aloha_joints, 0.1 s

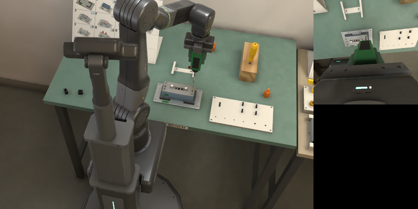R joints 24 14 101 0 65 -23, 365 -206 245, 0 0 -100, -2 -100 0, 42. Torso joints 509. Base. Camera -758 -253 1432, 59 11 -80, 20 -98 2
[0.415, 0.249, 1.765, 0.000, 1.126, -0.397, 0.38, 0.509, 0.000, 0.000, 0.000]

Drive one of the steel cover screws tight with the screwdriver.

[0.416, 0.250, 1.762, 0.000, 1.127, -0.398, 0.29, 0.509, 0.000, 0.000, 0.000]
